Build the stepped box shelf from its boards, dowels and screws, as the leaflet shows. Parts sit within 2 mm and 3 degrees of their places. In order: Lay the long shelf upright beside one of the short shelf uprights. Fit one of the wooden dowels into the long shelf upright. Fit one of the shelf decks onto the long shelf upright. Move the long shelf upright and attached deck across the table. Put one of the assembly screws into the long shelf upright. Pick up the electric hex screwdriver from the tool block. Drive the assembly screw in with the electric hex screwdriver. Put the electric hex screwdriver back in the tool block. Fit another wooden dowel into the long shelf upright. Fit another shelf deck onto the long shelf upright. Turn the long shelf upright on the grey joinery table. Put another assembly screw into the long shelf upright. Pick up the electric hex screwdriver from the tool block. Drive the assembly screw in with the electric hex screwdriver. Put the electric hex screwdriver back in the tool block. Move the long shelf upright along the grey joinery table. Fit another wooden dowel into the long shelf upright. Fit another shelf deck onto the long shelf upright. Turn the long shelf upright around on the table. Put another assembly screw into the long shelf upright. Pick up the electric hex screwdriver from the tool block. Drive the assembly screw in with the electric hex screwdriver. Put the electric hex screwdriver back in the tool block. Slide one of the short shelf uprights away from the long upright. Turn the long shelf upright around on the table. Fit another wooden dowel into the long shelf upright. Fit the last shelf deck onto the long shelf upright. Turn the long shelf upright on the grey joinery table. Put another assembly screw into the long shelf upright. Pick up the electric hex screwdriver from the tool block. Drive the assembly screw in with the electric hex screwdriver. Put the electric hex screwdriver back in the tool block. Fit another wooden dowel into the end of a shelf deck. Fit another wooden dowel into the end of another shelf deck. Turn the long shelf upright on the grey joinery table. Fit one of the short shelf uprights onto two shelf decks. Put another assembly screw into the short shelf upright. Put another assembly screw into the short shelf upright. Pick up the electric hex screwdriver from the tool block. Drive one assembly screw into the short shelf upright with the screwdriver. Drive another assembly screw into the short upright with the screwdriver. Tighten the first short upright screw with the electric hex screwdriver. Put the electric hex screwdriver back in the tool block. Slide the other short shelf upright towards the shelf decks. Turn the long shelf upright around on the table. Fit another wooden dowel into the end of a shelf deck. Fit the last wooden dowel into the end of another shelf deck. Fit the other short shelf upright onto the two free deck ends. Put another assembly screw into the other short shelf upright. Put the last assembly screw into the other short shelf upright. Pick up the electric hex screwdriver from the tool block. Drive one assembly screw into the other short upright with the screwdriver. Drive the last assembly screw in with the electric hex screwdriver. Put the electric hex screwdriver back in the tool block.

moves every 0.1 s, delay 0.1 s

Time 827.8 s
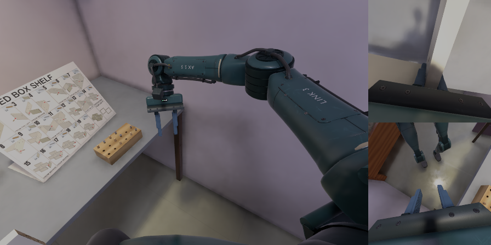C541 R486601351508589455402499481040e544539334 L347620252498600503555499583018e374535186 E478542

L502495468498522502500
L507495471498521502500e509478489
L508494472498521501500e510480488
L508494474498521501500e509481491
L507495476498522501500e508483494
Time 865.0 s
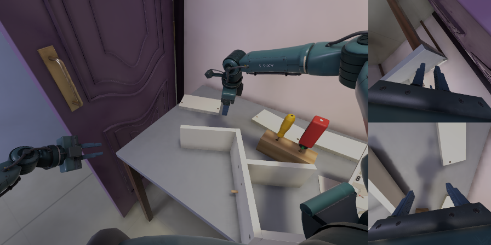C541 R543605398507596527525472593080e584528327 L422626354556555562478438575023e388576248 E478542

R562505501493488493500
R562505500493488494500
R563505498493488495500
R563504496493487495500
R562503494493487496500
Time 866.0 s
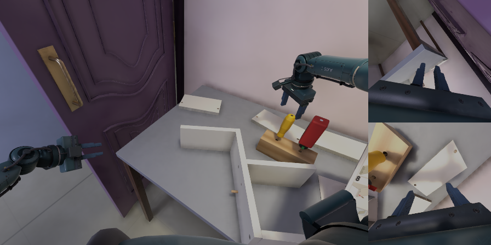C541 R613609394516599507475497597080e600536317 L422626354556555562478438575023e388576248 E478542

R519500496
hold
hold
hold
hold
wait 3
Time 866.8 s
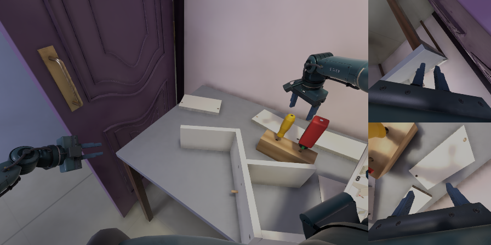C541 R619609393517598505470500595080e601538317 L422626354556555562478438575023e388576248 E478542

hold
R485492502501499505500e502492498 Le500500501
R469483504503498510500
R456476505504497514500
R449472506505496517500
R444470507506496518500
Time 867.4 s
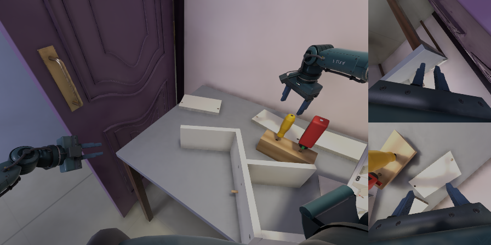C541 R605601394501599510467491594080e603534315 L422626354556555562478438575023e388576248 E478542

R443470506506496518500
R442470506505496519500
R443470506505496519500
R442470506506496519500
R442470506506496520500e498496501
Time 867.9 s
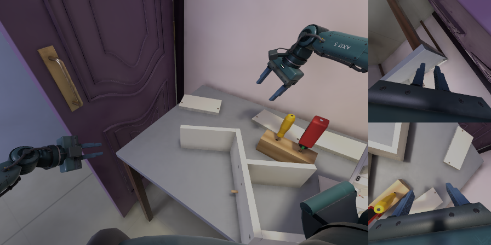C541 R574585397467592519467470589080e606532312 L422626354556555562478438575023e388576248 E478542

R442471505506496520500
R442471506506496519500
R441471506506495519500
R441472505506495520500
R442473505506496520500
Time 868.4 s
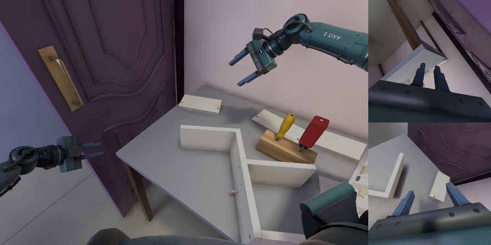C541 R542569400435572524475449582080e603531315 L422626354556555562478438575023e388576248 E478542

R442473505506496520500
R442473505506496520500
R445475505506496519500e483506512
R455480504505497516500
R468485503503498511500
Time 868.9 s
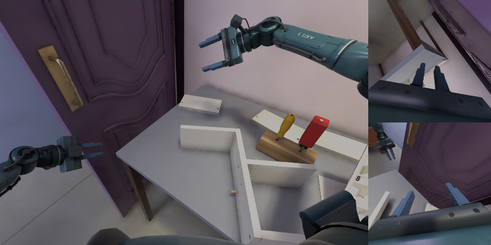C541 R514556402413544524488436576080e595534321 L422626354556555562478438575023e388576248 E478542

R483492501502499506500
hold
R500500500
hold
hold
R500500500
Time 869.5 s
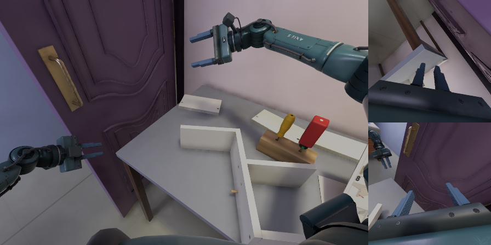C541 R505552402409534524494432573080e592536323 L422626354556555562478438575023e388576248 E478542

B497498503
B488492513
B475485527
B464477539
B456471548
B452468552
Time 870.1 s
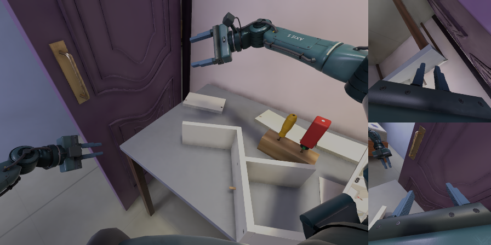C541 R505552402409534523494433574080e592536323 L422626354556555562478438575023e388576248 E478542

B452468553
B456471549
B463476541
B473482530
B486490517
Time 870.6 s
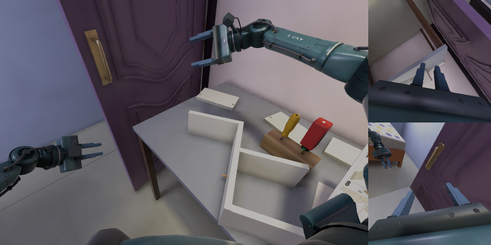C541 R505551403409534524494432573080e591536324 L422625354556555562478437575023e388576248 E478542

hold
hold
hold
hold
hold
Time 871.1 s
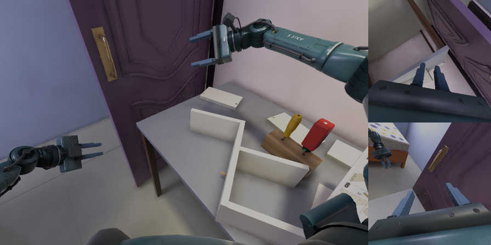C541 R505552402409534523494432574080e592536323 L422626354556555562478438575023e388576247 E478542

hold
R513506492493502500530
R528512484486505500500
R543516478480508500500
R550518475476510500500
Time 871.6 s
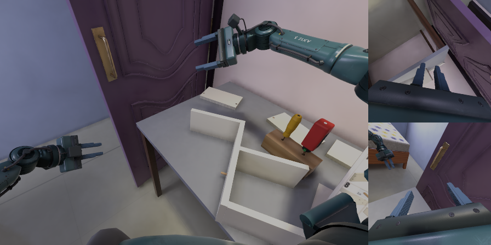C541 R511554399410536523497440580090e597536320 L422626354556555562478438575023e388576248 E478542

R554518475475511499500
R555518477476513498500
R556517478477515498500
R557517479477517498500
R558517481477519497500
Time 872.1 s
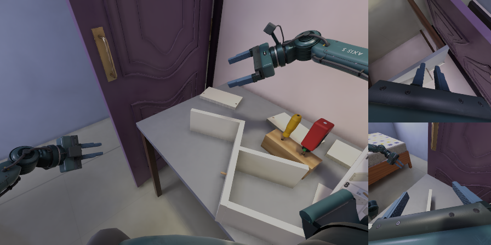C541 R537563388415547524514476596110e614536303 L422626354556555562478438575023e388576248 E478542

R558516482478520497500
R558516482478522497500
R559516483479524496500
R560516484480525495500
R560516485480526495500e508506476
